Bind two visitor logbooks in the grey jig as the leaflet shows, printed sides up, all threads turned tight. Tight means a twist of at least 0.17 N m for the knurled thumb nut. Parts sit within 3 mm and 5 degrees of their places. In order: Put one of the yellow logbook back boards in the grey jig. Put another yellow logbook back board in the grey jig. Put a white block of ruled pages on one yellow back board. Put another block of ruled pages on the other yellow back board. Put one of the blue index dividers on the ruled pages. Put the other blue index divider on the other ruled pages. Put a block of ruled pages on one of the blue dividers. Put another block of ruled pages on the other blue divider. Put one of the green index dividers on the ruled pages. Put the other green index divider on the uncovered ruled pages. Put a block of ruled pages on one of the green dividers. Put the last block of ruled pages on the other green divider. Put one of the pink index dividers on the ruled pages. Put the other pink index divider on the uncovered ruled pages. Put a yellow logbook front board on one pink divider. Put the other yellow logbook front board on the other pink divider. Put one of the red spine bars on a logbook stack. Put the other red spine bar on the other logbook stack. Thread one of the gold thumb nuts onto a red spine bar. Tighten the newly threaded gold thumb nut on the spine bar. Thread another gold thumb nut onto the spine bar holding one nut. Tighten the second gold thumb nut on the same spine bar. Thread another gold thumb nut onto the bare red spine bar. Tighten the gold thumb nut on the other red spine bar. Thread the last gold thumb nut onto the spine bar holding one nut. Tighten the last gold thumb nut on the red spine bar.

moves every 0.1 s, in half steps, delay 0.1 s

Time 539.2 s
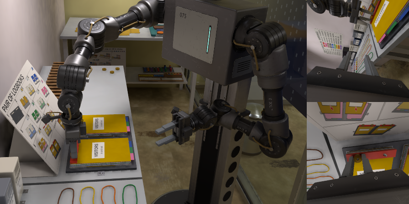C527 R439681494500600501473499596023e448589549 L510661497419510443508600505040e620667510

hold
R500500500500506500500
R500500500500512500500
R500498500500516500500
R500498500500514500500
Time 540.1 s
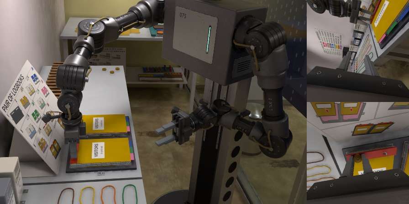C527 R439681494500600501482499598024e448589549 L510661497419510443508600505040e620667510

hold
hold
hold
R502494501
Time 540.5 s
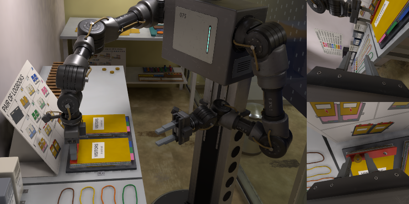C527 R439681494500600501482499598041e448589549 L510661497419510443508600505040e620667510

R501464503e488460508
R499434508e478428513
R496436533500496500500e460432536
R497460561500492500500e444456560
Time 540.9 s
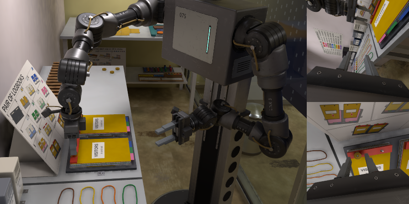C527 R439672495499600500482499598041e443578553 L510661497419510443508600505040e620666510

R494482586501490498500e435474578
R492496602501488498500e433484590
R492500609501486498500
R496500610500486500500
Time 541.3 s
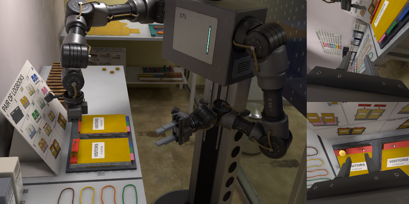C527 R437668514499600500474500597041e429574572 L510661497419510443508600505040e619667510

R496502610500488500500
R494502609501488498500
R493502607501488498500
R494502609503488499500
